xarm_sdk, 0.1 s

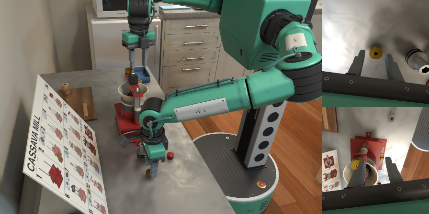R 598 121 237, 2 0 -100, -95 -32 -2, 41. L 621 454 35, 0 -1 -100, 4 -100 1, 42. Camera 773 1030 655, -24 -80 -55, -97 26 5
right.set_servo_cartesian([598.0, 120.6, 237.0, -178.9, -0.1, -71.1])
right.set_gripper_position(320)
left.set_servo_cartesian([621.1, 454.0, 34.9, 179.5, 0.1, 2.1])
left.set_gripper_position(328)

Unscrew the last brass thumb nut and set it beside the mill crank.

right.set_servo_cartesian([615.2, 108.8, 231.3, -179.9, -0.2, -71.4])
right.set_gripper_position(321)
left.set_servo_cartesian([621.3, 452.6, 35.2, 179.6, 0.2, 2.0])
